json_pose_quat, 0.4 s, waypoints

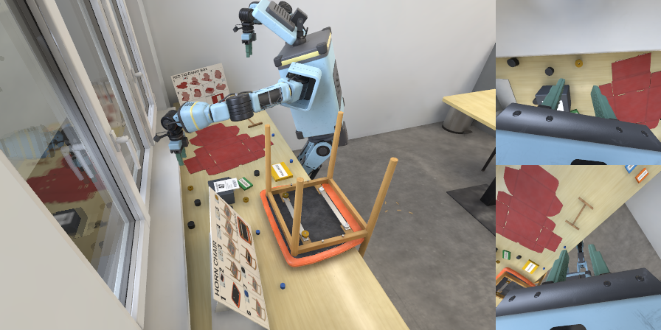R 388 -166 468, 0 0 -100, 0 -100 0, 38. L 512 578 200, -1 0 -100, 26 -97 -1, 50. Base. Camera -124 1435 945, 27 -74 -62, -95 -29 -6
{"right": {"position": [0.388, -0.166, 0.468], "rotation": [0.002, -1.000, 0.002, 0.002], "gripper": 0.038}, "left": {"position": [0.512, 0.578, 0.200], "rotation": [0.002, -0.991, -0.131, 0.006], "gripper": 0.050}, "base": [0.000, 0.000, 0.000]}

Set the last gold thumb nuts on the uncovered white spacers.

{"left": {"position": [0.512, 0.577, 0.040], "rotation": [0.002, -0.991, -0.131, 0.002]}}
